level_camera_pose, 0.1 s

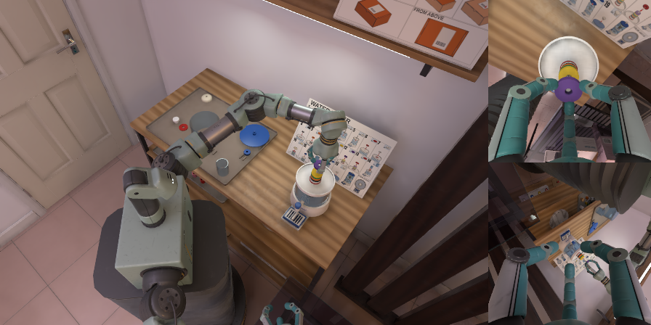R 85 969 179, -8 64 76, -6 -77 64, 40, tips 0 -28 147, 24 14 147, -24 14 147. L 278 990 707, 1 100 1, 94 -1 35, 37, tips 0 25 146, 25 -14 146, -22 -13 146. Base. Camera 1268, -1 81 59, 100 2 0
R521742295492564576494423564040t500500500i500500500m500500500 L570747427501600501594499535037t500500500i500500500m500500500 B500500500

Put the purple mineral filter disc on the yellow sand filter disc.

Rt500499501m499500500 L569754427501600501594499535023t500491496i485508494m513507494
